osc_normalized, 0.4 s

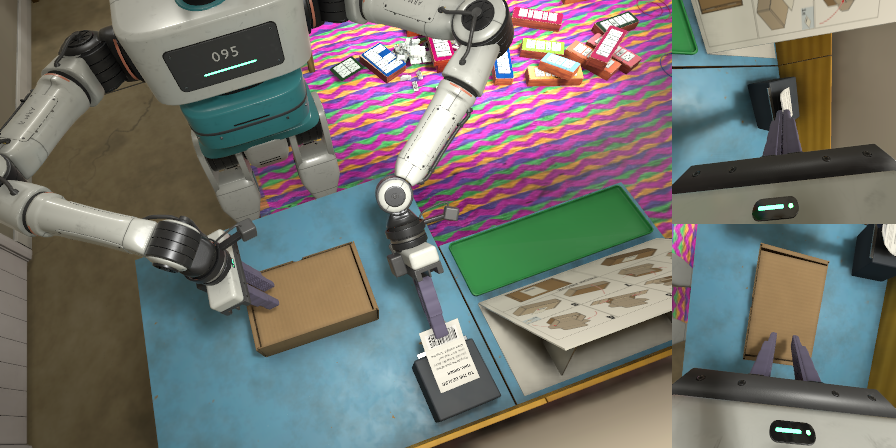R 515 -66 137, 8 29 -95, 100 2 8, 28. L 676 211 121, 82 4 -57, 57 3 82, 0. Base. Camera 811 48 917, -45 6 -89, 30 95 -9

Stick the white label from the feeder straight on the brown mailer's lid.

[0.193, -0.123, 0.042, 0.013, 0.078, -0.025, 0.57, -0.252, -0.079, 0.385, -0.002, -0.023, -0.017, 0.93, 0.000, 0.000, 0.000]
